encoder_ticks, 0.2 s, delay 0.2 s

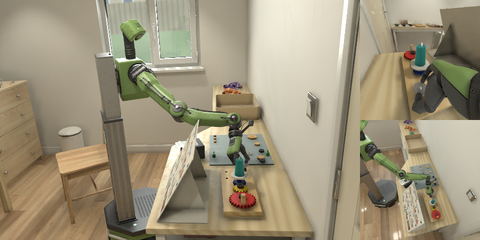R joints 31 53 42 -80 126, 388 -770 71, 28 -39 -88, -84 -54 -3, 18, tips 17 23 107, 18 69 108, 6 45 63, -10 43 56. Torso joints 664. Base. Camera -238 -1873 737, 28 90 -32, 95 -31 -6
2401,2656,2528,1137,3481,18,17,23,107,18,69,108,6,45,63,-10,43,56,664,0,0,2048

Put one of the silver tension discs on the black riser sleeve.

2396,2652,2525,1145,3485,3,17,27,105,18,63,106,6,45,63,-10,43,56,664,0,0,2048
